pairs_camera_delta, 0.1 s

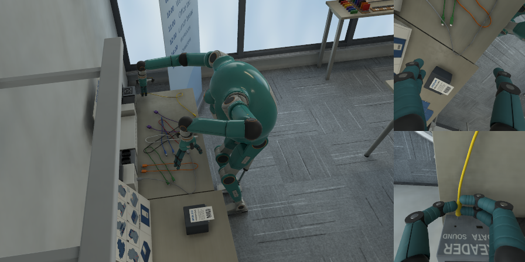R -382 -265 2542, -3 74 68, 24 66 -71, 3, tips 0 -12 130, 12 9 130, -12 9 131. L -40 139 1773, 4 73 68, 79 -44 43, 126, tips 0 75 145, 12 -74 147, -12 -74 147. Base. Camera 2312, -5 -73 -69

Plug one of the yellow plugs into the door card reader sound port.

R: position x=-9 y=-3 z=+1 rotation rx=-0.2 ry=-0.2 rz=+0.2 grip=-3 thumb thumb_x=+0 thumb_y=+8 thumb_z=-4 index index_x=+0 index_y=-6 index_z=-3 middle middle_x=+0 middle_y=-8 middle_z=-4 | L: position x=+0 y=+0 z=+0 | base forward=+0 left=+0 turn_left=+0.0
